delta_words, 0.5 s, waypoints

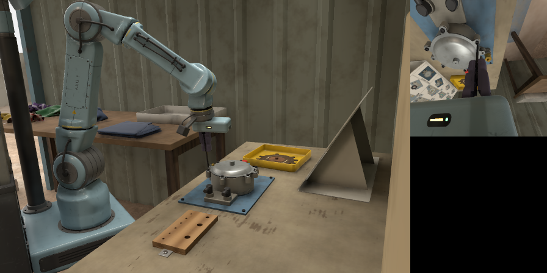R -9 261 920, 6 99 14, -92 1 38, 3. Base. Camera 405, -1 24 97, 100 4 0

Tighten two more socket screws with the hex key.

R left 1 down 7 near 5 cw 6 tipleft 1 close 3 B500500500
